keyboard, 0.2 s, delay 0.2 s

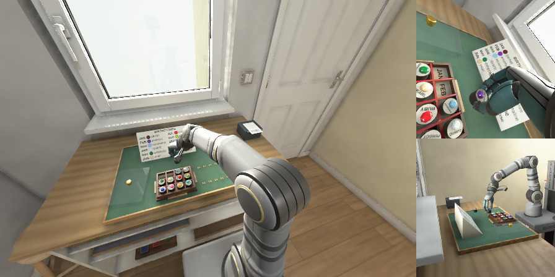R -145 474 443, -2 100 2, -79 -3 62, 21, tips 12 22 104, 18 56 106, 3 54 105. Base. Camera 569, 0 63 78, 100 0 0

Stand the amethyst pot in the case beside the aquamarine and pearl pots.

> a2 f9 s4 x15
